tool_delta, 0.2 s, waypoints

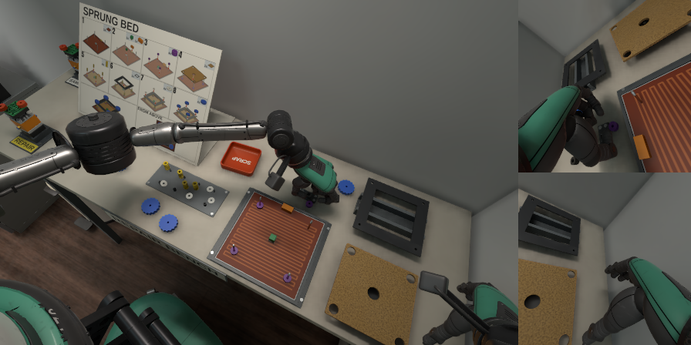R 337 494 57, 0 100 0, 78 -1 62, 96, tips 15 -12 123, 21 106 124, 4 106 125, -13 107 122, -28 104 102. L 150 581 315, 0 100 0, -96 0 28, 14, tips 17 -27 106, 17 -68 107, 6 -44 74, -10 -40 66, -21 -39 60. Base. Camera 603, 3 83 56, 100 -4 0

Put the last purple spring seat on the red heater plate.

R500501499500501500500t500500500i500500500r500500500l500500500 L500500515500500500501t500501500i500500500m500500500r500500500l500500500 B500500500
